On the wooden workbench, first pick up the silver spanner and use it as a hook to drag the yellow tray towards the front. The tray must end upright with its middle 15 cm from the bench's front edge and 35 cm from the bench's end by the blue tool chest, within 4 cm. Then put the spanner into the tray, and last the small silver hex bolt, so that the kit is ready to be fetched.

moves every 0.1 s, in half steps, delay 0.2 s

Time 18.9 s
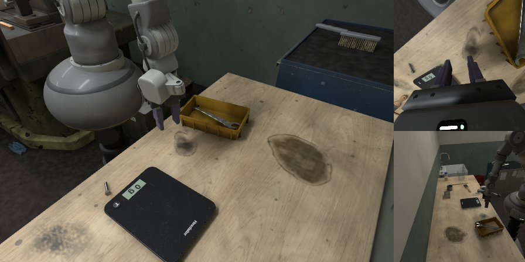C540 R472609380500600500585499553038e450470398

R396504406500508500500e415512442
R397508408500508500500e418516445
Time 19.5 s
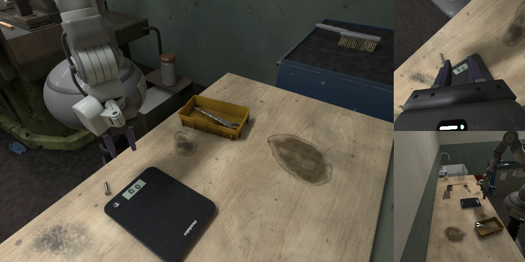C540 R447611356500600500588499547038e429475382

R471558475
R488548489
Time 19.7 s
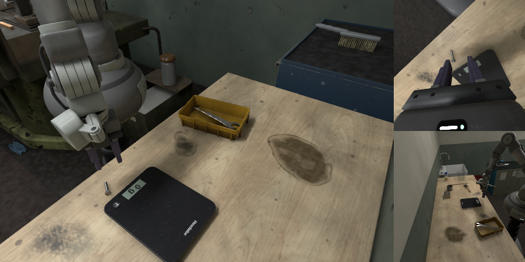C540 R440615350500600501589499546038e426479377

R498528499
hold
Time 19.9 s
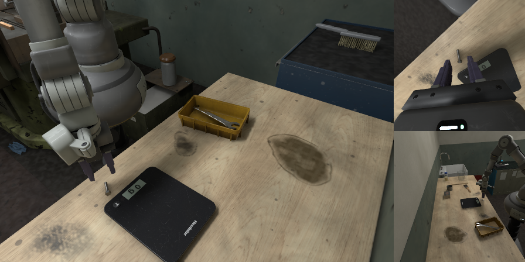C540 R438621348500600501589500546038e426483374

hold
R500498500
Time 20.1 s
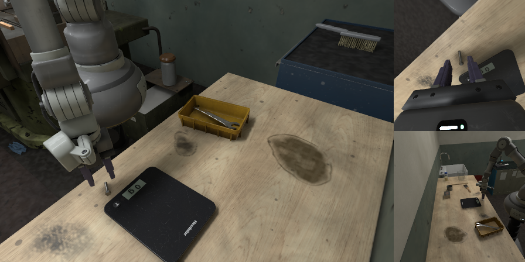C540 R438623348500600500589500546038e427484373

hold
hold
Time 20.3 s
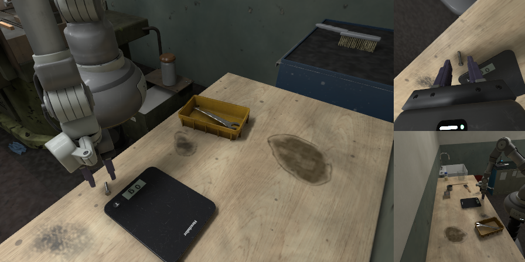C540 R438623348500600500589500546038e427484373

hold
R500512500500502500500
R501526498
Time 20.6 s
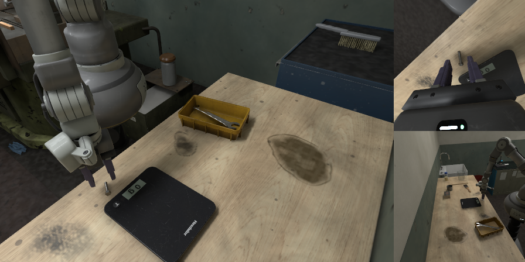C540 R438623348500600500589500546038e427484373

R501540498
R503542497500502500500
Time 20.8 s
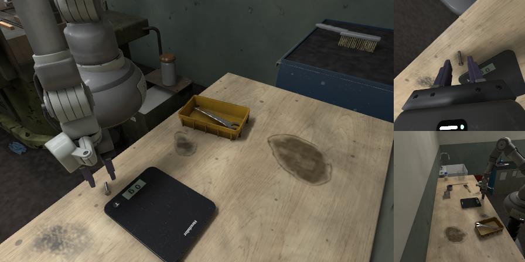C540 R438625348500600500589500545038e428485372

R503536497
R501526498
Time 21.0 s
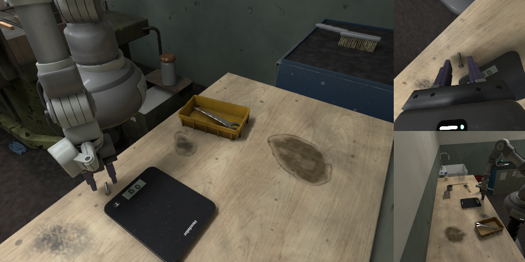C540 R438628348500600500589500545038e429488370

hold
R500506500
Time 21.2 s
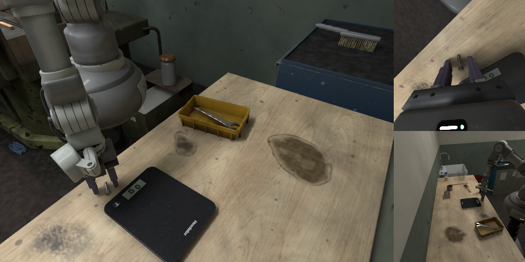C540 R438631348500600500590500544038e430491368

hold
R502500501500500500462
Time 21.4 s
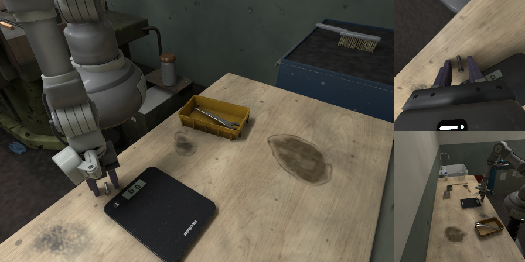C540 R438632348500600500590500544038e430491368

hold
hold
R500500500
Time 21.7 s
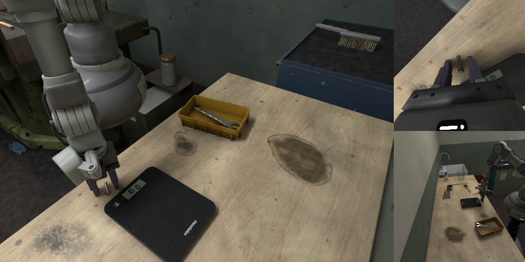C540 R438632348500600500590500544038e430491368

hold
hold
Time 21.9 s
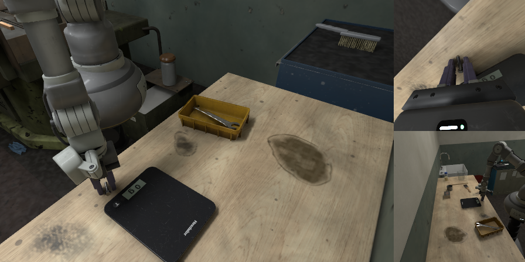C540 R438632348500600500590500544007e430491368

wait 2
R499480502
R499454502
